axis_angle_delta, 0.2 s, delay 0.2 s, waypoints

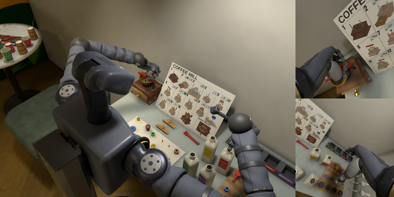R 440 -329 1140, 0 0 -100, 100 0 0, 96, tips 15 -12 123, 21 106 124, 4 106 125, -13 107 122, -28 104 102. L 640 316 958, 1 0 -100, -100 1 -1, 4, tips 17 -33 106, 18 -60 107, 6 -44 64, -10 -42 58, -22 -41 52. Base. Camera -221 -497 1939, 51 51 -70, 70 -71 -1

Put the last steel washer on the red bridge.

right position: 0.0 0.0 0.0
left position: 0.0 0.0 -0.3; rotation: 0.25 -0.83 0.50 0.2; gripper: 0.0; thumb: 0.0 -0.3 -0.1; index: 0.1 0.3 -0.2; middle: 0.0 0.0 0.0; ring: 0.0 0.0 0.0; little: 0.1 0.1 0.0
base: 0.0 0.0 0.0
